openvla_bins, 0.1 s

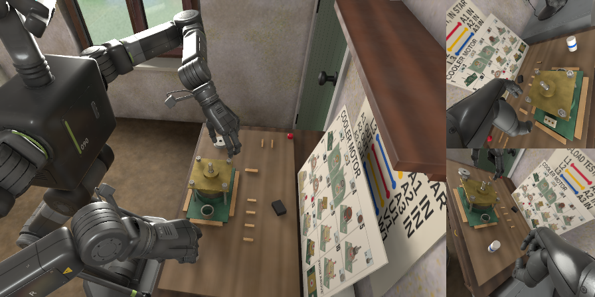R -93 220 607, 3 71 70, 89 -34 31, 9, tips 17 30 106, 18 65 108, 6 43 74, -10 40 66, -21 39 59. L -1 -9 854, 9 68 73, -66 -50 55, 64, tips 15 -10 124, 24 -90 125, 6 -89 125, -10 -40 66, -21 -39 59. Base. Camera 744, -3 -71 -70

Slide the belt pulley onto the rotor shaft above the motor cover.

128 128 128 128 128 128 24 128 128 128 128 128 128 128 128 128 128 128 128 128 128 128 126 116 143 126 119 122 158 128 128 128 128 130 128 128 130 128 128 128 128 128 128 128 128 128 128
